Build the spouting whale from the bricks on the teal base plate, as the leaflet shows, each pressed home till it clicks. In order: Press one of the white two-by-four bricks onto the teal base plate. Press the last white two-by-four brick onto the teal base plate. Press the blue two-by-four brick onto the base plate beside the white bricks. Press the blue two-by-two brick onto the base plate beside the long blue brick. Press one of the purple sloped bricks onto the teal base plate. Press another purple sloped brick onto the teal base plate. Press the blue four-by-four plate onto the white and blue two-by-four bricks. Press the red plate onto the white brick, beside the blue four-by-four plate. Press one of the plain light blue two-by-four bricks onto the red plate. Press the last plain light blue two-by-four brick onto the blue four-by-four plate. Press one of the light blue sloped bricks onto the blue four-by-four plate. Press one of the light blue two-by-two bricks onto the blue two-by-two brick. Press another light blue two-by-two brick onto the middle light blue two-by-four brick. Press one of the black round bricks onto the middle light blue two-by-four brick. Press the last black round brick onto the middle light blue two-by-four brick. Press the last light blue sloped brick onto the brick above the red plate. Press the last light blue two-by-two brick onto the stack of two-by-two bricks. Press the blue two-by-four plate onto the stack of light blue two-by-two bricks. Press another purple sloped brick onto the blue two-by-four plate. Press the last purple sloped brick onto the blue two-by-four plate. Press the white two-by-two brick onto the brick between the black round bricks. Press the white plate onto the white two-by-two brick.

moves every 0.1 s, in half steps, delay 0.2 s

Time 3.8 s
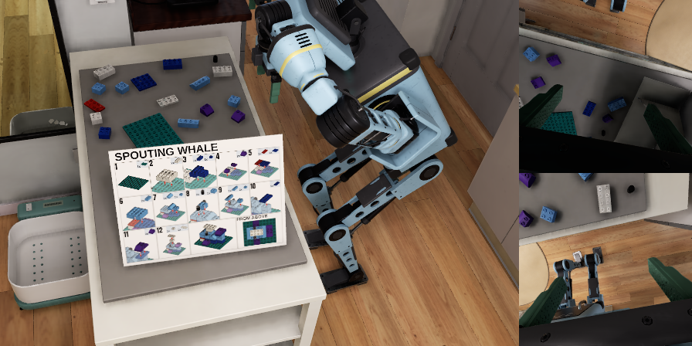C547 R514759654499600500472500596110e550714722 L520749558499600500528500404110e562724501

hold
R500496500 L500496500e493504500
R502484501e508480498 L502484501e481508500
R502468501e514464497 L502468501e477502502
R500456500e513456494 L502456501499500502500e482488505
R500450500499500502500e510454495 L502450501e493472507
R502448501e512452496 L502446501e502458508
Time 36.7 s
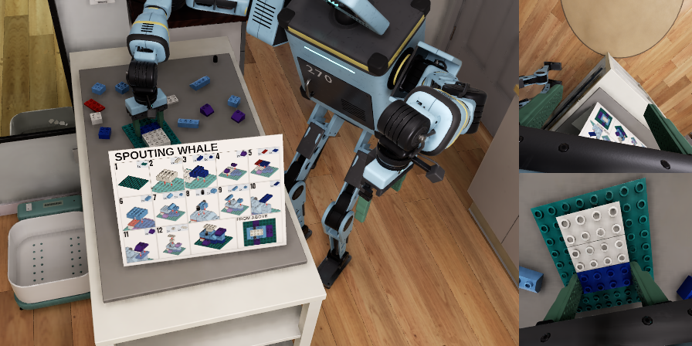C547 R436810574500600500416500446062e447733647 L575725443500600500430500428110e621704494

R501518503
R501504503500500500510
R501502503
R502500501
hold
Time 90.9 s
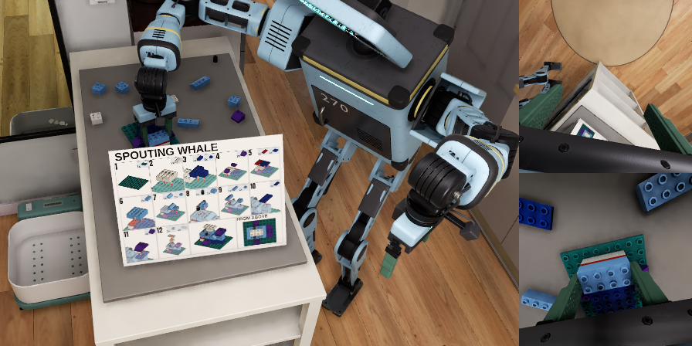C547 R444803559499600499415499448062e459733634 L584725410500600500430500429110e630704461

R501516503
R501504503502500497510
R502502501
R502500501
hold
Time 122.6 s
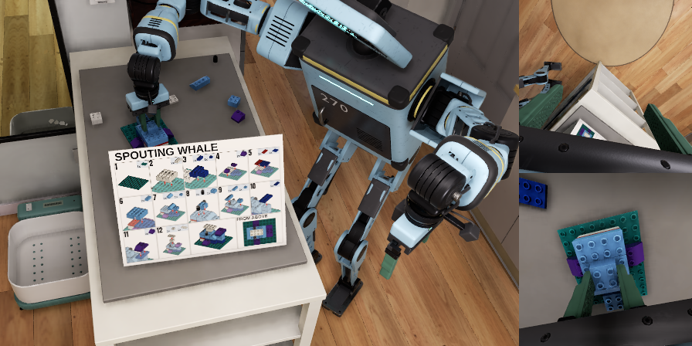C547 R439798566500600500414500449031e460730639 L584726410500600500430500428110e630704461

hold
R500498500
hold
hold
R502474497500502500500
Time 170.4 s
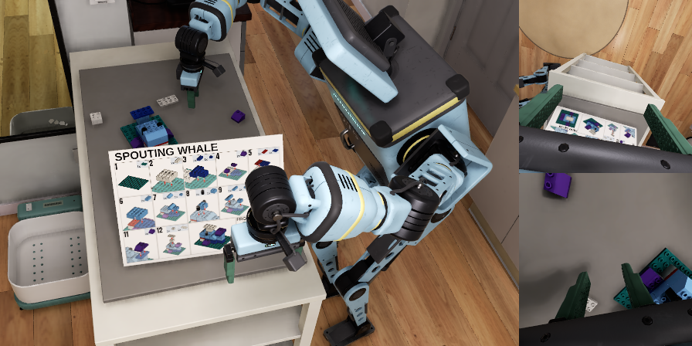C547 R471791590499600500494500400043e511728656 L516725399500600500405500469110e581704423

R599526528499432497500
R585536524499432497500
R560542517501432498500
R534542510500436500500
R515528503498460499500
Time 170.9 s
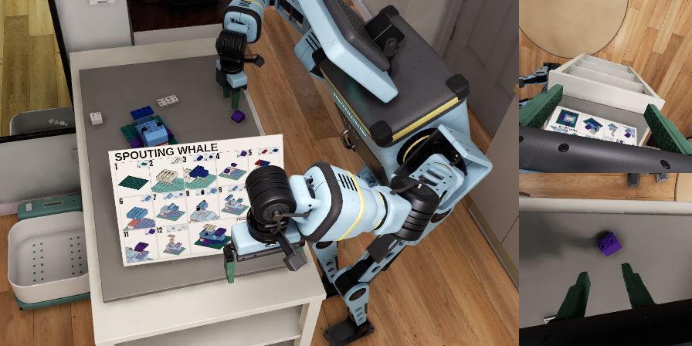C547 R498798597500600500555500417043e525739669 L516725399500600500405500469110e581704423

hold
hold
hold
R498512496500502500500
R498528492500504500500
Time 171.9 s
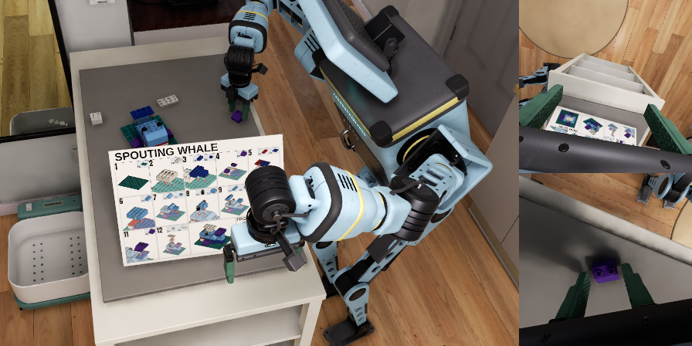C547 R502810597500600500576500436043e525741670 L516726399500600500405500469110e581704423

R500498500500500500460
R500500500500500500460
R500500500500500500464
hold
hold
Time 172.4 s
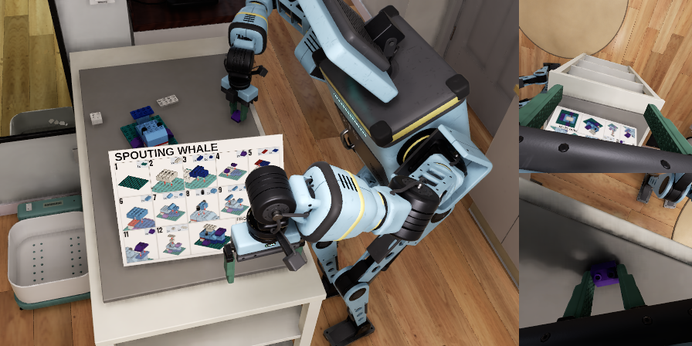C547 R502811597500600500576500435030e524741669 L516725399500600500405500469110e581704423

hold
R500472500
R498446499500506500500
R494438498500530500500
R486442496500558500500
R475448494503570499500e485484490
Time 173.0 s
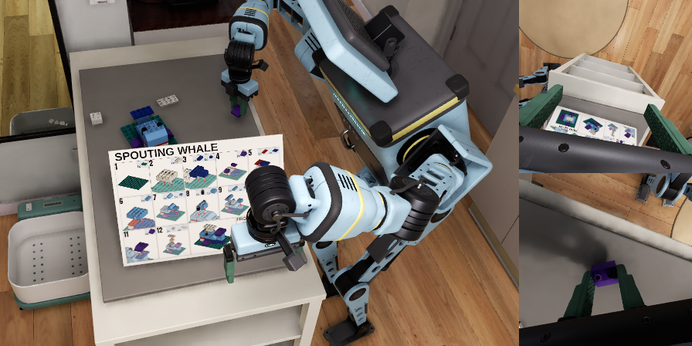C547 R502804597500600500573500431030e525741670 L516725399500600500405500469110e581704423

R467454493503572499500
R457462489500574500500
R451470487499574502500
R447480487502574501500
R445486486502572501500e471478474
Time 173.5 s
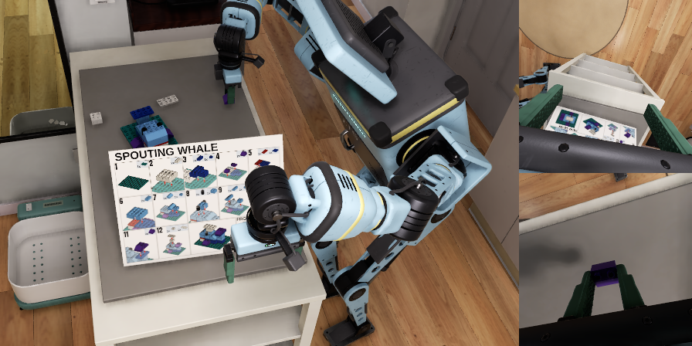C547 R492790594500600500508500400030e521734666 L516725399500600500405500469110e580704423

R442492486500572500500
R442496486500572500500
R442498486502572501500
R440494485501574503500
R442496486501574503500
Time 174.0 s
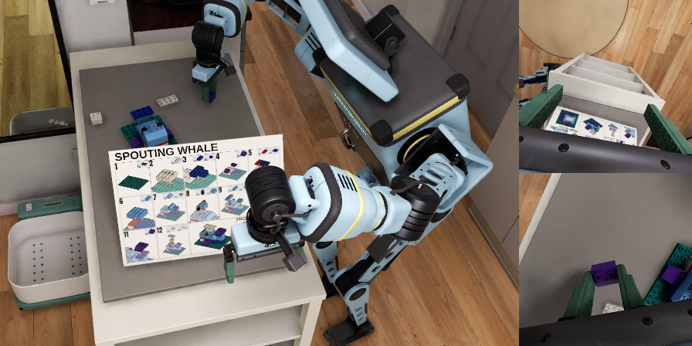C547 R478788591501600500450500414030e515729660 L516726399500600500405500469110e581704422

R442496486500572500500e474488467
R442496486500572500500e473490464
R442496486502574501500e474488462
R442496486501574503500
R442496486501574503500
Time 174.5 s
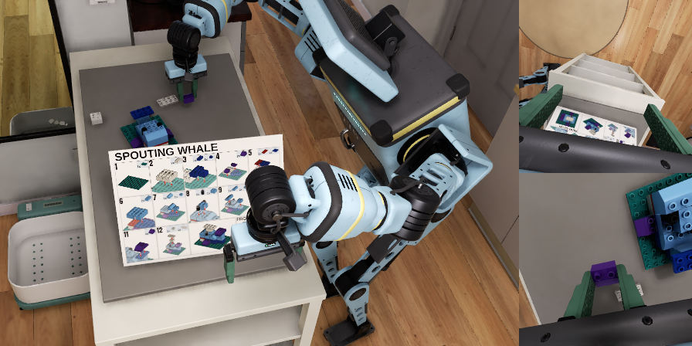C547 R461787587501600500404501472030e506724649 L516726399500600500405500469110e581704423

R442496486500572500500
R442496486500572500500
R442498486502572501500
R443500485502572501500
R443504485501572503500
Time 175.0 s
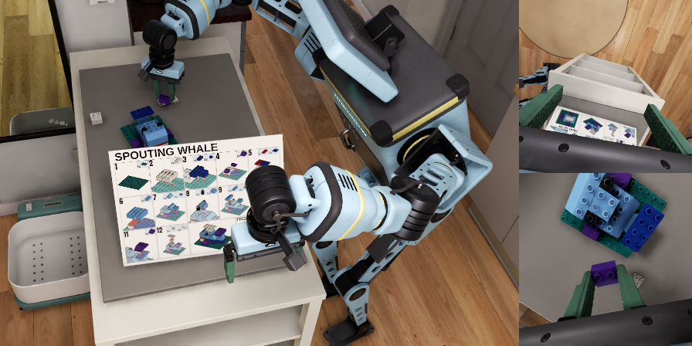C547 R445786583500600500408500539030e499721637 L516725399500600500405500469110e581704423

R447508487501570503500
R460520491500560500500
R477528495500546500500
R491520499501526503500
hold
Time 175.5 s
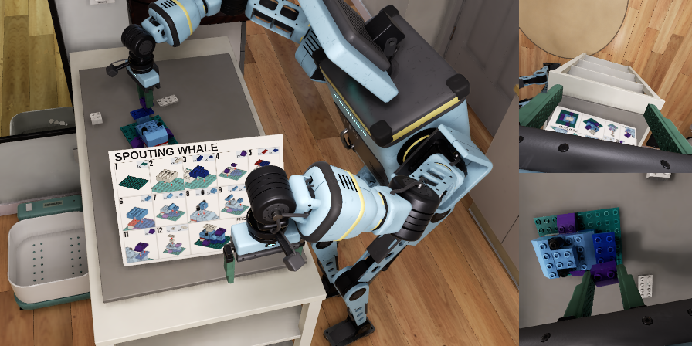C547 R433789580501600500443500582030e495721626 L516726399500600500405500469110e581704423

R500498500500500500500
R500500500
hold
hold
R502502501
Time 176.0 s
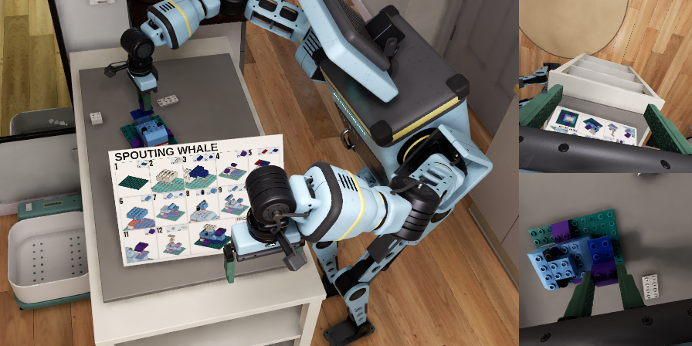C547 R432790580500600500449500586030e494722625 L516725399500600500405500469110e581704423

R503506502
R503512502
R502514501e500512507
R499508502
R498504503
R497504501
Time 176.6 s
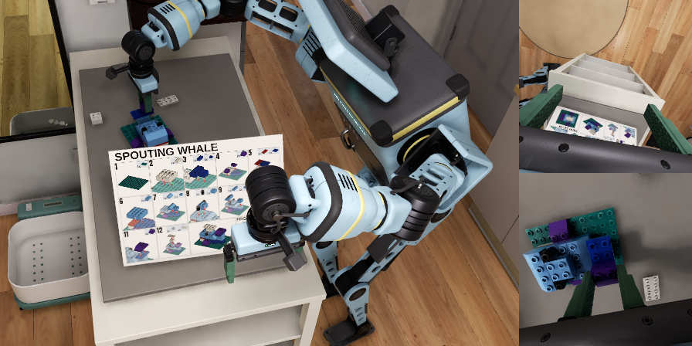C547 R433792581500600500449500586030e494723626 L516725399500600500405500469110e581704423

R497504498
R499504497
R502506497
R501522498
R500536500
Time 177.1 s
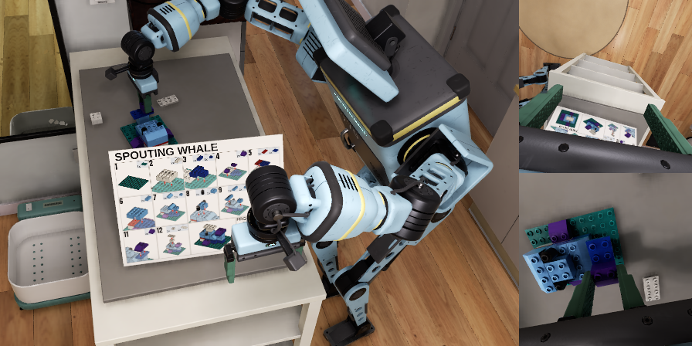C547 R433793581500600500449500586030e494724626 L516725399500600500405500469110e581704423

R498534499
hold
hold
hold
R500518500
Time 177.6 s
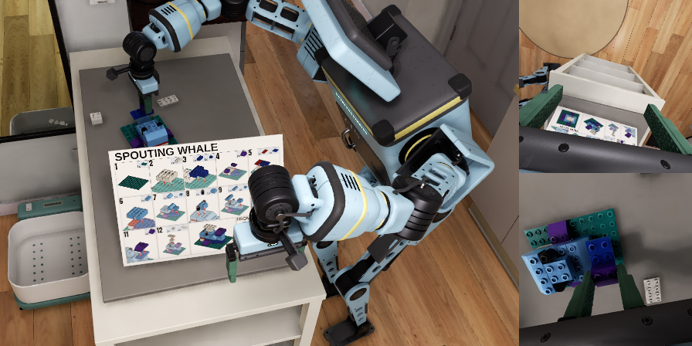C547 R433793581499600500449500586030e494724626 L516725399500600500405500469110e581704423

R498506499500500496510
R498502499
hold
R502496501
hold
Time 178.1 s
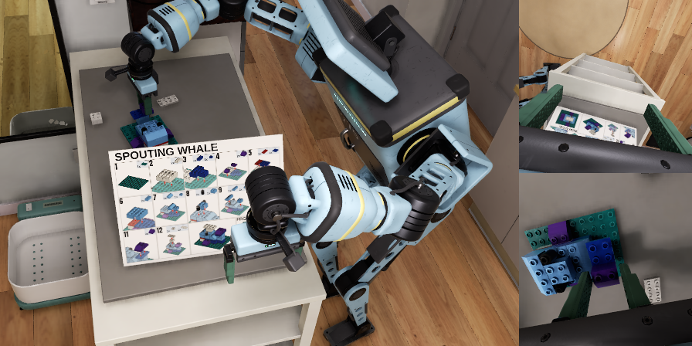C547 R432794580500600500449500586040e493724626 L515726399500600500405500469110e581704423

hold
hold
hold
hold
R500482500
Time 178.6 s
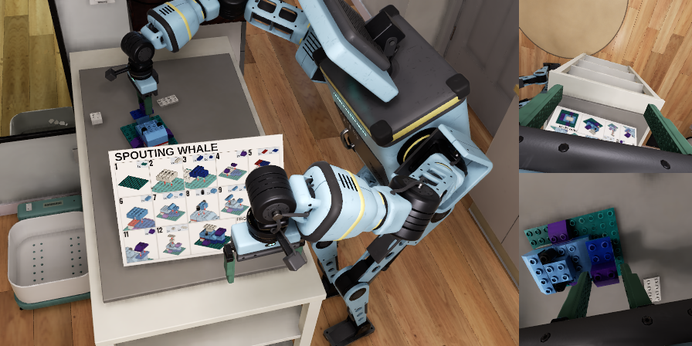C547 R432793581500600500449500586040e494724626 L516725399500600500405500469110e581704423

R498464499500500500503
R499456497
R501464498
R500480500
hold
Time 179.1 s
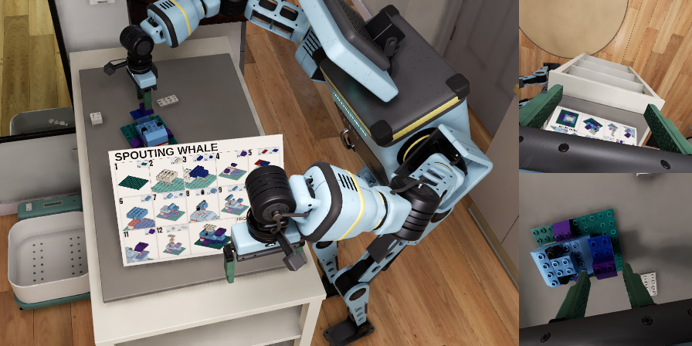C547 R432787581500600500449500586043e494722626 L516725399500600500405500469110e581704423

hold
R500500500
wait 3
B499498504
B498494514
B497489528
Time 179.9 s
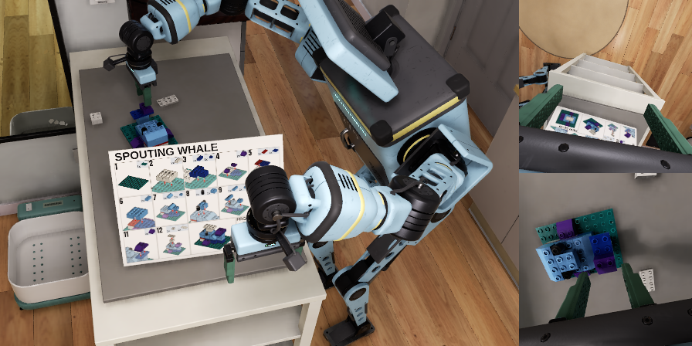C547 R432784580500600500449500586043e494721625 L516726399500600500405500469110e581704423

B495483542
B493478555
B492475564
B492472570
B492471572
